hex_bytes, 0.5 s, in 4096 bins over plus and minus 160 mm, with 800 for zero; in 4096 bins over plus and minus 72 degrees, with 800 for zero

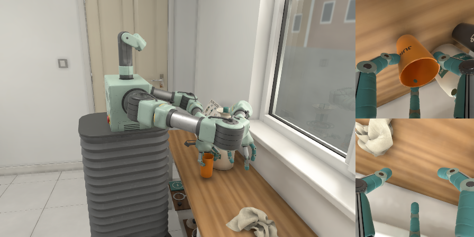R 310 539 983, 14 99 -8, 3 8 100, 92, tips 0 -54 146, 47 27 147, -47 27 147. L 167 619 1152, 20 94 28, -40 -18 90, 65, tips 0 45 146, 32 -19 146, -34 -20 146. Base. Camera 740, 1 32 95, 100 -2 0

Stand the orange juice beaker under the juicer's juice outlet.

7FE8057FE80080080059680080080080080080080080080063A8F492F7FE8037F9A4C800800800800800800800800800800800800
